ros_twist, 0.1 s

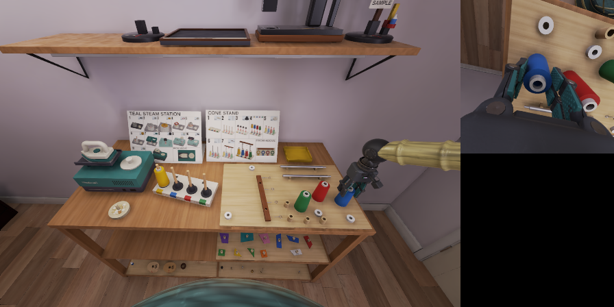R 650 -490 98, -1 1 -100, 1 100 1, 45. Base. Camera 134 4 742, 75 5 -66, 6 -100 0

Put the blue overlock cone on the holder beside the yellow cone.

twist: {linear: {x: 0.000, y: 0.000, z: 0.000}, angular: {x: 0.00, y: 0.00, z: 0.00}}
gripper: {position: 0.033}
cmd_vel: {linear: {x: 0.000, y: 0.000}, angular: {z: 0.00}}
